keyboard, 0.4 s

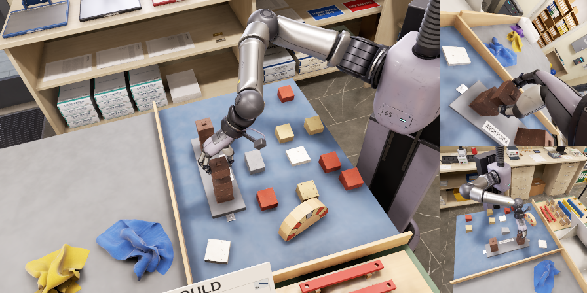R -75 719 598, 0 100 0, -97 0 -25, 43, tips 13 11 104, 19 67 105, 5 66 105, -9 36 47. Base. Camera 868, -7 73 68, 100 10 0

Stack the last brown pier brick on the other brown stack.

> f7 x15
